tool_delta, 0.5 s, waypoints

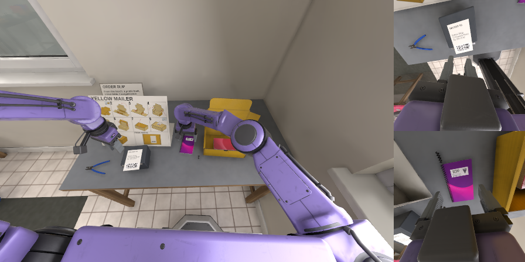R -58 630 444, 0 100 0, 99 0 -12, 87. L -336 473 285, 0 100 0, 94 0 -33, 29. Base. Camera 695, 0 78 62, 100 0 0

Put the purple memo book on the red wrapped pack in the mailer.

R496500550500500500500 L500500500 B500500500
